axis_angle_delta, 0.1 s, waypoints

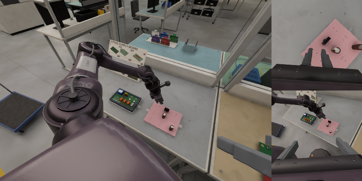R 303 -18 532, 21 64 -74, 83 -52 -22, 110. L 523 319 108, 37 -21 -91, -49 -87 0, 25. Base. Camera 102 63 741, 40 53 -75, 79 -61 0

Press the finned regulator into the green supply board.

right position: 0.0 0.1 0.0; rotation: 0.86 -0.44 0.26 0.1
left position: 1.1 -2.9 -0.4; rotation: 0.01 0.02 -1.00 20.5
